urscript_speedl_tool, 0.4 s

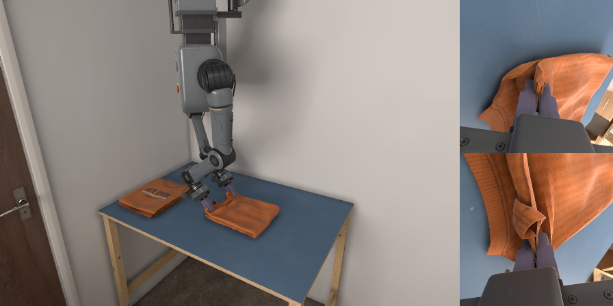R -110 853 1377, 54 74 -40, 59 -67 -45, 7. L 13 854 1533, 54 74 -40, 59 -67 -44, 8. Base. Camera 892, 0 37 93, 100 1 0

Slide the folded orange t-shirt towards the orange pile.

speedl(in_tool([-0.001, -0.013, 0.008, 0.02, 0.01, -0.01]), a=5) # right
rq_move(195) # right
speedl(in_tool([-0.001, -0.011, 0.007, 0.00, 0.02, -0.01]), a=5) # left
rq_move(194) # left
set_base([0.000, 0.000, 0.000])
